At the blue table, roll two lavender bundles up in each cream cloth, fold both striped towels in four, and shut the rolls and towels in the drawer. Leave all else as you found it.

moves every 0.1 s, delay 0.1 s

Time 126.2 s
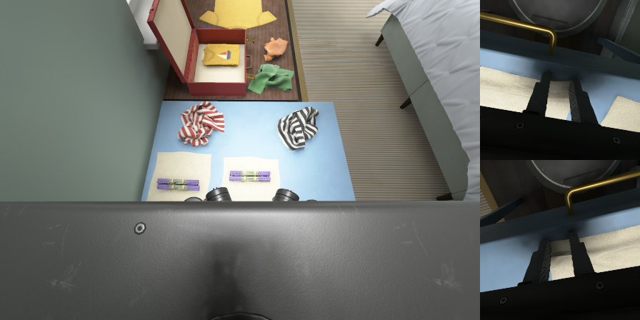C566 R531700282500600501400499502025e576635223 L482700283500600500400500504026e424637234 E500566

R504500498500502499500 L499483504
R503492499 L501482514
R501483503 L502485526
R500482514 L502488532
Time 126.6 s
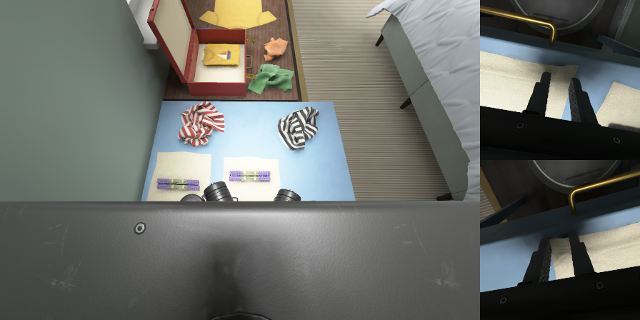C566 R532698282500600501400500504025e576635222 L481694287500600500400500504026e427637232 E500566

R501486525e461504505 L501489533
R502488533e461505514 L501489534
R502488533499500500500e468504519 L502489534
R502488533e476503523 L503493537
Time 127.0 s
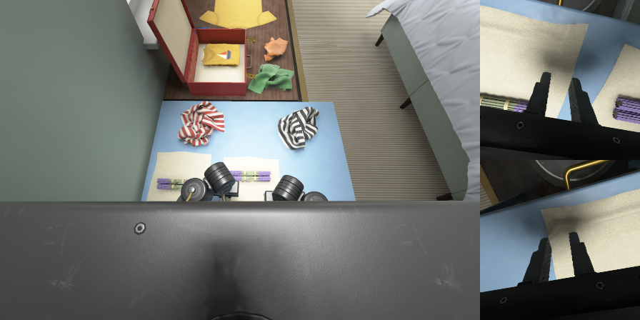C566 R532692293500600500400500504025e558636224 L483689302500600500400500504026e439638240 E500566

R502489533e481502526 L502498542
R502494538e488503533 L501501545
R501498543e493503539 L501501546
R501501545e497502542 L501501545
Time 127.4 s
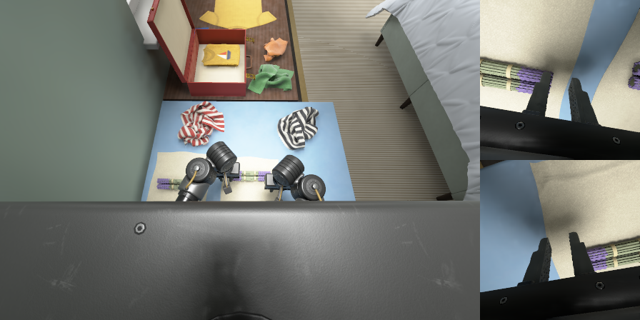C566 R533689307500600500400500504025e553637233 L483689318500600500400500504026e443637251 E500566

R502501544e499499543 L502501543
R502500544e501497543 L501506537499500500500
R501501543e503496543 L500512530498500500500
R501507538499500500500 L500516527497500500500
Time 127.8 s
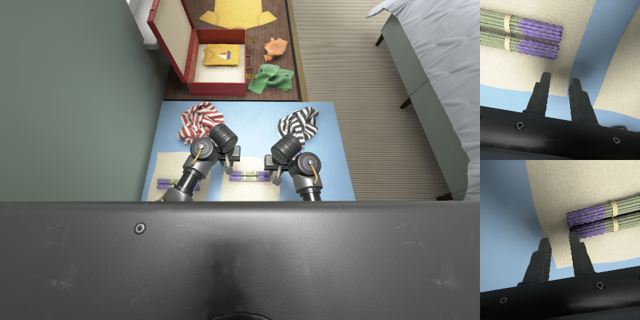C566 R533690325500600500400500504025e552637250 L483691334500600498400500504026e446634267 E500566

R500512531498500500500 L500515525497500500500
R500516527497500500500 L500509517
R500515524497500500500
R501509515 L500500499
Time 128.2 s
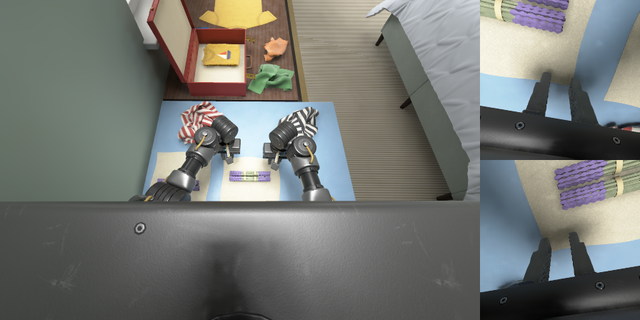C566 R534695337500600496400500504025e554634266 L484696342500600495400500504026e448629278 E500566

R500502506
hold
hold
hold
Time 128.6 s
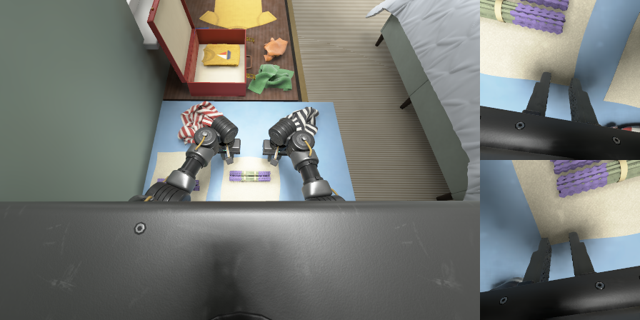C566 R534696341500600495400500504025e555633272 L484696343500600495400500504026e448629279 E500566

R501505501 L500505503
R502509501 L500509505
R502509501 L500509504
R501507501 L500507502
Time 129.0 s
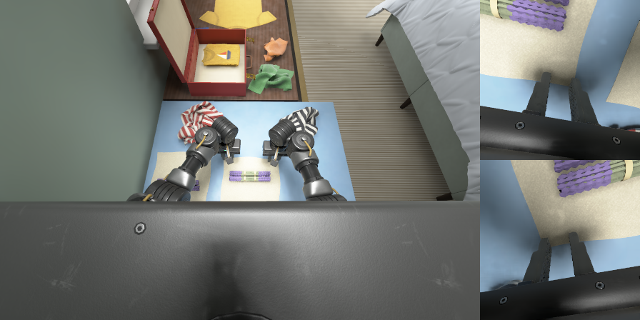C566 R534698341500600495400500504025e556633272 L484698344500600495400500504026e448629280 E500566

R501506501 L500506500
R500505500 L500506499
R500503499
R499502499500500500495 L500502499500500500494
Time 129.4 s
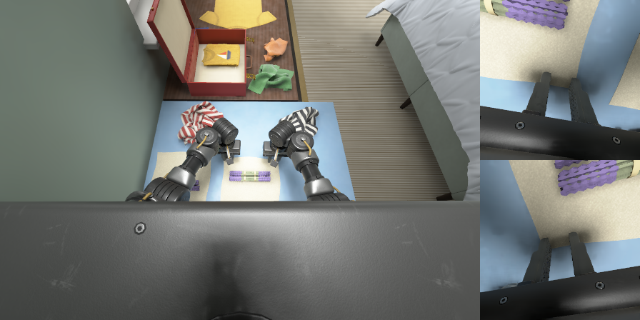C566 R534700341500600496400500504025e557633273 L484700344500600495400500504026e447628282 E500566

L501502500
R497502500499500500492 L502502500499500500492
R497502500 L503502499499500500495
R497502499500500500494 L503502499500500500492
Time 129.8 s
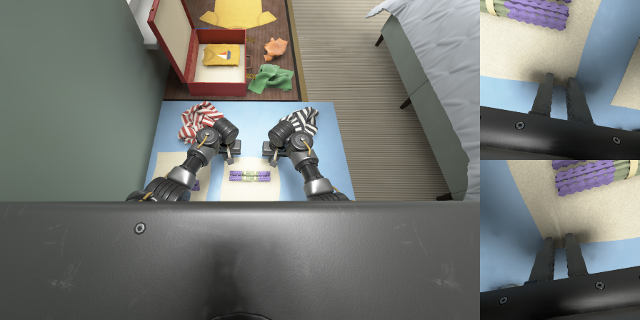C566 R534700341500600495400500504015e557633274 L484700344500600495400500504015e448628282 E500566

R497502499 L503502499
R497502499500500500497 L503502499500500500497
R496502500 L504502499
R497502500499500500497 L503502500499500500497
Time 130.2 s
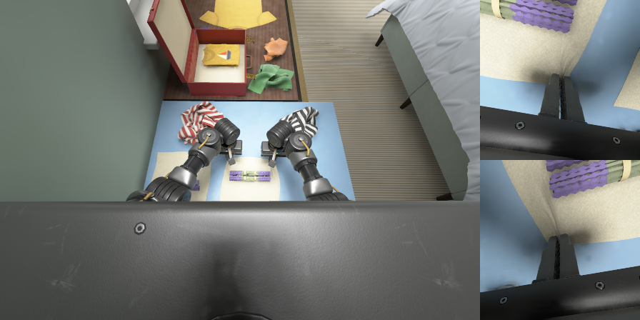C566 R532700341500600496400500504003e557633274 L486700344500600496400500504004e448628282 E500566

R496502500 L504502500
hold
R498502499 L503502500500500500500
hold
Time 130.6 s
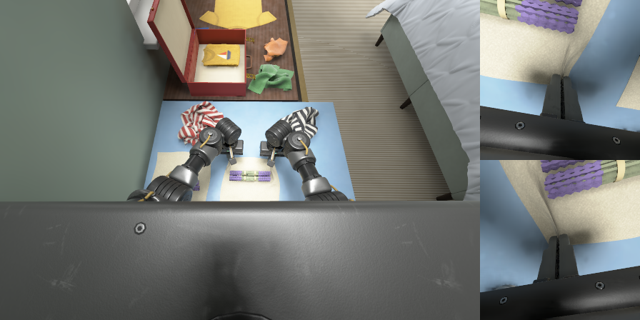C566 R531700341500600495400500504001e556632274 L487700344500600495400500504002e449627282 E500566

hold
hold
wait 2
R499502500e497502495
Re494503492
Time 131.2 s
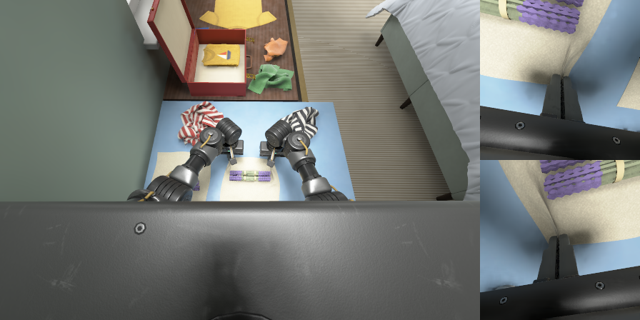C566 R531700341500600495400500504001e556632273 L487700344500600495400500504002e449627282 E500566

hold
Re495501493
hold
Re493501495
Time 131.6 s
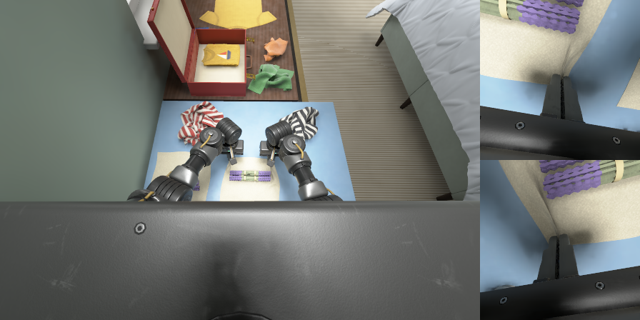C566 R531700341500600495400500504001e553633271 L487700344500600495400500504002e449627282 E500566

hold
Re491500498
hold
Re489497502
